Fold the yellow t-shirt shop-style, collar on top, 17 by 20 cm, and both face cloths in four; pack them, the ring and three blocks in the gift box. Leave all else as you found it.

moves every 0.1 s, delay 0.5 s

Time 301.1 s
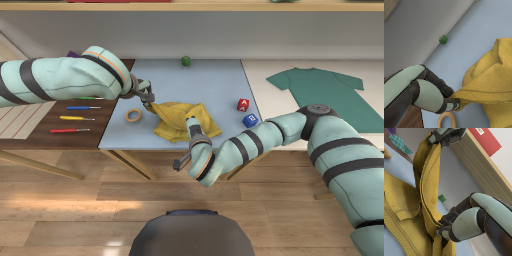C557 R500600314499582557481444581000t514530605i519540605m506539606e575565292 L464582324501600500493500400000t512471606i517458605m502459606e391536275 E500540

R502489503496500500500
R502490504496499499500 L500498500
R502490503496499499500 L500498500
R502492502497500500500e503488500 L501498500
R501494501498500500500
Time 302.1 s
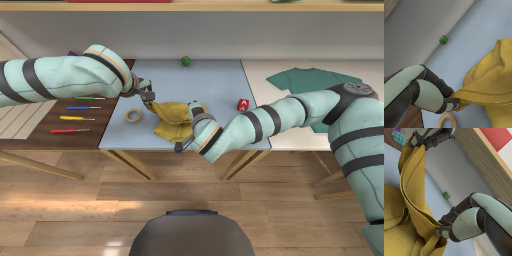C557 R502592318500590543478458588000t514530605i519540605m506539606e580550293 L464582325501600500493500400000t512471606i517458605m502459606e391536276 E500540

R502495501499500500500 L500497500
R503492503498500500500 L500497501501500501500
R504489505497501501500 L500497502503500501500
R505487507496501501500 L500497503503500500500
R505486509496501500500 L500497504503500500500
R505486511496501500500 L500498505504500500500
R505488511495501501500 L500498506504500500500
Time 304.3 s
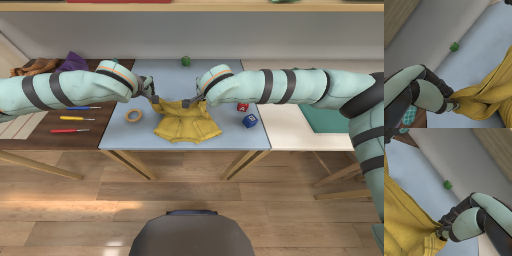C557 R508587338500598522485479597000t514530605i519540605m506539606e586545291 L462587338499598520493519402000t512471606i517458605m502459606e392544277 E500540

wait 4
B506501500
B518502500
B530503500
B540504500
B547505501
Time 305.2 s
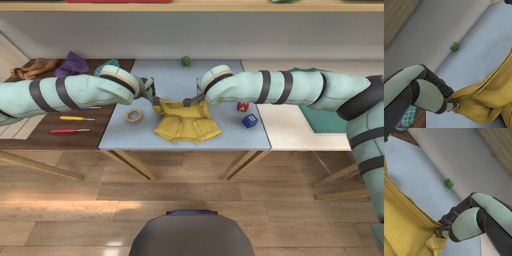C557 R509588339499598521485479597000t514530605i519540605m506539606e586545291 L462588339499598521493521402000t512471606i517458605m502459606e392545277 E500540

B551506501
B552506500
B550506500
B544505501
B535504500
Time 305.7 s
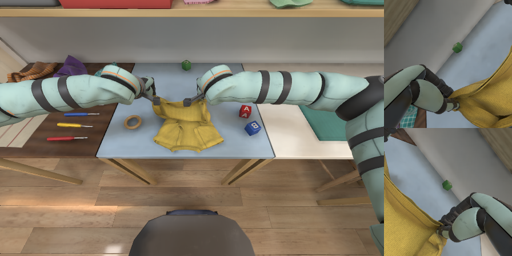C557 R509588340499598521485479597000t514530605i519540605m506539606e586546293 L462588340499598521493521402000t512471606i517458605m502459606e392545278 E500540

B523502500
B511501500
hold
hold
hold
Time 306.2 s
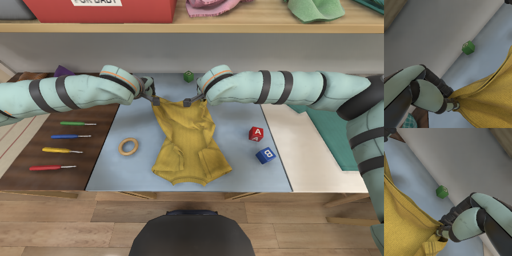C557 R509588339499598520485480597000t514530605i519540605m506539606e586545292 L462588338499598520493520402000t512471606i517458605m502459606e392544277 E500540

hold
hold
hold
hold
hold
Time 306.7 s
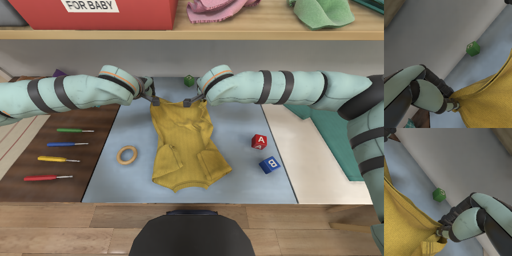C557 R509588339499598521485479597000t514530605i519540605m506539606e586545292 L462587338499598521492521403000t512471606i517458605m502459606e392545277 E500540

hold
R500500501 L500500501
R500501503499500500500 L500501503499500500500
R500503505 L500503504
R501505507499500500500 L499504506499500500500
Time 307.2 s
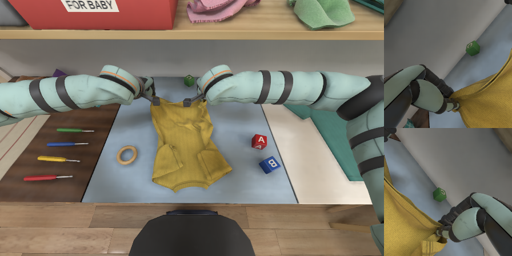C557 R509588339499598521485479597000t514530605i519540605m506539606e586545291 L462588339499598521493521402000t512471606i517458605m502459606e392545277 E500540

R500506509498500500500 L499506507498500500500
R500505509498500500500 L499506507498500500500
R500506509498500500500 L499506507498500500500
R500506510498500500500 L499506508498500500500
R500506510498500500500 L499506508498500500500
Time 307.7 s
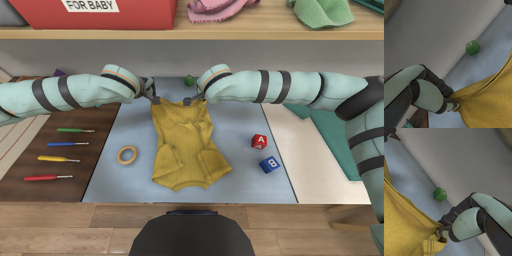C557 R508589341499598520485480597000t514530605i519540605m506539606e585546292 L462589340499598520493520402000t512471606i517458605m502459606e392545277 E500540

R500506509498500500500 L499506507
R500506509498500500500 L499506507498500500500
R500506509498501500500 L499506507498500500500i499515493
R500506509498501500500 L499506507498500499500
R500507509498500500500 L499506507498500499500
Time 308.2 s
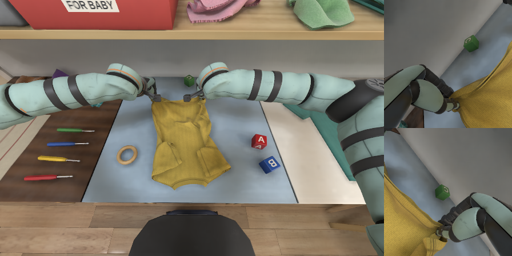C557 R508594346500599516485485598000t514530605i519540605m506539606e583548292 L461593345499599515493515401000t512471606i517458605m502459606e394548279 E500540

R500507509497500500500 L499506507497500500500
R500506509497500500500 L499507507497500500500
R500506510497500501500 L499506508497500500500
R500506509496500500500 L499506507496500500500
R500505508496500500500 L499506506496500500500
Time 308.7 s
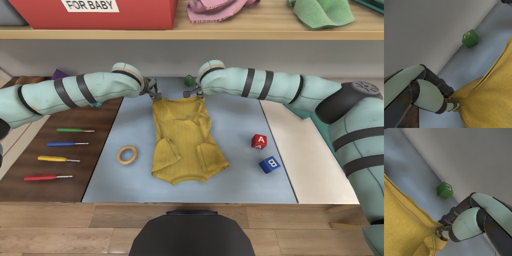C557 R508598352500599511486489598000t513530605i519540605m506539606e580551293 L461598349500599511493511401000t512471606i518458605m502459606e396550280 E500540

R499505508497500500500 L499505506497500500500
R499504506 L500503504498500500500
R500502504499500500500 L500502502
hold
hold
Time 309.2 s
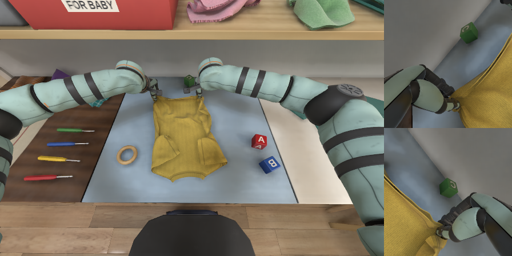C557 R508603358500600503486497599000t513530605i519540605m506539606e575553294 L460603354500600503493503400000t513471606i519459605m502459606e400552282 E500540

hold
R501498499 L501498499499500500500
hold
hold
L500499499
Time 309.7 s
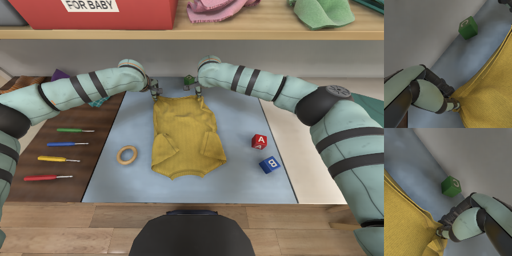C557 R507605361500600500485500599000t513530605i519540605m506539606e572554294 L460605356500600501492501400000t513471606i519459605m502459606e401553283 E500540

Rm498493496
Rt501515494i498495497m497498497 Lt502483493i498508496m502503497
Rt500502498i499507500m498508500 Lt501497498i499494500m501492500
Rt499492499i499514500m498516500 Lt500507499i500487501m501486500
Rt500489500i499515501m499518501 Lt500509500i499484500m501488500
Ri499514500m499513500 Lt500510500i500486500m501488499
Ri500507500m499506500 Lt500505500i499494499m501494499
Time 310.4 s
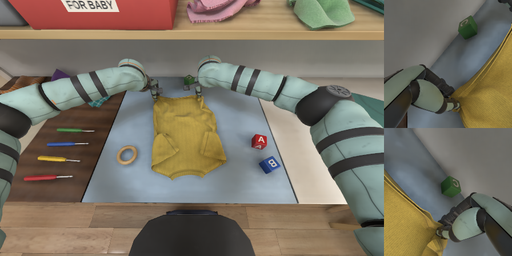C557 R507605361500600500485500599000t513530605i519540605m506539606e572554294 L460605356500600500492500400000t513471606i519459605m502459606e401553283 E500540

Rt500499500
Li500501500
Ri500499500m500499500
hold
hold
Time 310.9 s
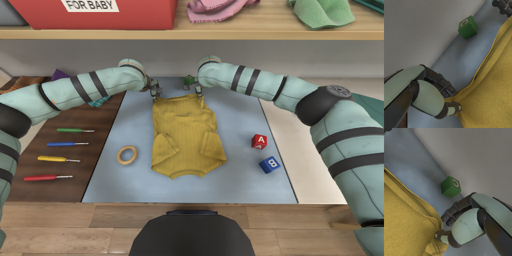C557 R507605361500600500485500599023t513521604i518557605m503558605e572554294 L460605356500600500492500400023t513479605i518442605m504444605e401553283 E500540

Lt500499500
hold
hold
hold
hold
hold
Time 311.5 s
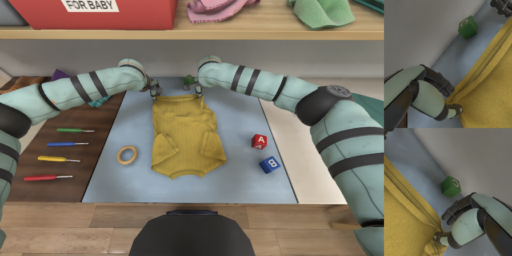C557 R507605361500600500485500599024t513521604i518557605m503557605e572554294 L460605356500600500492500400024t513479605i518443605m504442605e401553283 E500540

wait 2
R501497504 L501497504
R501495509 L501494509
R501488506 L500487507
R502482499 L500481501501501501500
R503482493501496500500 L500481494501505501500
R505486489501491500500 L501485490501509500500
R505490486501488500500e516495497 L501490488501512500500
R506492484500487500500 L500493486501514501500
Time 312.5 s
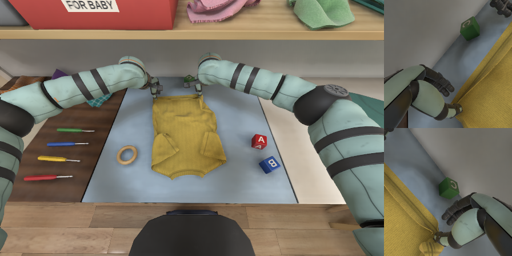C557 R508604363500600500485500599024t513521604i518557605m503557605e571554295 L460604358500600499492499400024t513479605i518443605m504442605e402552284 E500540

R507493481500487500500 L499494483501515501500
R507494478501487500500 L500495481500515500500
R507494476501486500500 L500495479500515500500
R508495475500486500500 L499495478501514500500
R507496473500486500500 L499496477501514500500
